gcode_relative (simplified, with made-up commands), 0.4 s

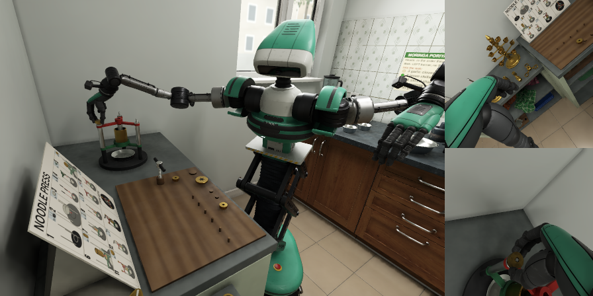R 517 -653 234, 1 0 -100, 21 -98 0, 22, tips 14 28 124, 24 66 125, 6 65 125, -10 41 57, -21 40 52. L 321 412 321, 1 0 -100, -87 50 -1, 96, tips 15 12 123, 21 -106 124, 4 -106 125, -13 -107 122, -28 -104 102. Base. Camera 1003 339 539, -77 -51 -39, -57 82 5

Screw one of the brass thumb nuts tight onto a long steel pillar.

T1 G91 G1 X-0.2 Y0.0 Z0.3 A0.0 B0.0 C-4.5 S23.8
T1 M100 (thumb) -1.9 -11.3 2.3
T1 M100 (index) 0.8 5.3 1.2
T1 M100 (middle) 0.0 4.8 1.3
T1 M100 (ring) 0.1 0.0 0.9
T1 M100 (little) -0.5 -0.7 0.9
